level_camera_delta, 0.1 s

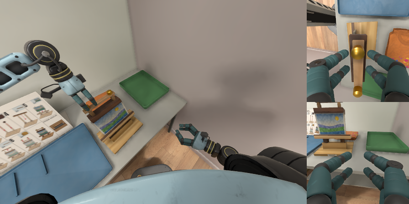R 141 530 199, -78 21 59, 61 0 80, 22, tips 19 -19 131, 19 19 131, -19 19 131, -19 -19 131. L -290 374 266, 18 97 -15, -72 23 65, 35, tips 18 26 131, 19 -25 131, -19 -25 131, -19 25 131. Base. Camera 696, 0 81 59, 100 0 0

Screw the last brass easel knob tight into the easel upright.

R500500500500500500501t500500500i500500501m500500500r500501500 L490503504488432511501t500501500i500499500m500500500r500500500 B500500500
